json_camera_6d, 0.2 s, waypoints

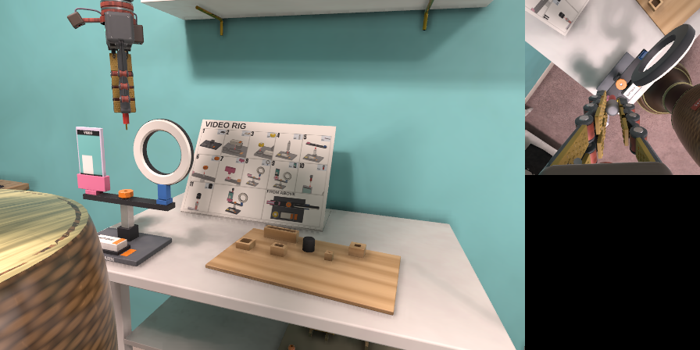R -302 -156 770, -1 97 22, 41 21 -89, 16. Camera 1142, 3 -98 -22
{"arm": {"position": [-0.302, -0.156, 0.770], "rotation": [0.912, -0.085, 0.401, 0.410, 0.206, -0.889], "gripper": 0.016}}

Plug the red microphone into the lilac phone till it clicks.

{"arm": {"position": [-0.350, -0.168, 0.764], "rotation": [0.893, -0.078, 0.443, 0.449, 0.204, -0.870], "gripper": 0.008}}
